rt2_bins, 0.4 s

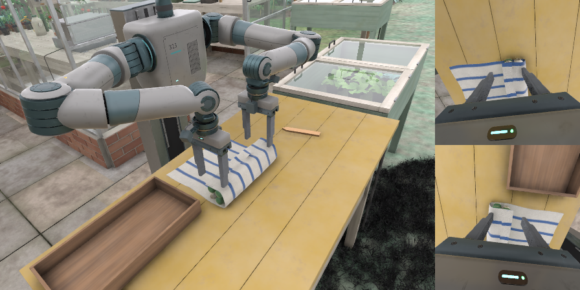R 504 -307 76, 0 0 -100, -100 1 0, 80. L 507 -63 76, 0 0 -100, 100 0 0, 80. Base. Camera 979 -769 636, -57 60 -56, 76 64 -9

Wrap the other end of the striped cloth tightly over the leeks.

0 108 128 125 128 128 128 95 107 128 126 128 128 128 95 128 128 128
